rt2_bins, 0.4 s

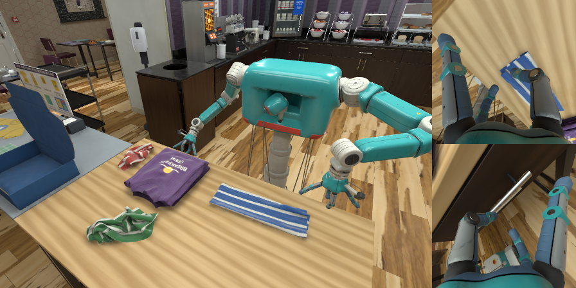R 175 -577 722, 79 -2 -61, -61 2 -79, 32, tips 0 -23 123, 92 0 112, 0 22 123, -94 0 111. L 421 293 959, 0 0 -100, 98 19 0, 33, tips 0 23 123, 91 0 113, 0 -23 123, -96 0 108. Base. Camera 1112 249 1590, -71 -44 -55, -51 86 -2

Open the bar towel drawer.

0 128 130 131 127 79 127 190 128 129 128 126 128 129 128 128 128 127 128 127 128 128 128 128 128 128 190 128 128 128 128 128 128 128 128 128 128 128 128 128 128 128
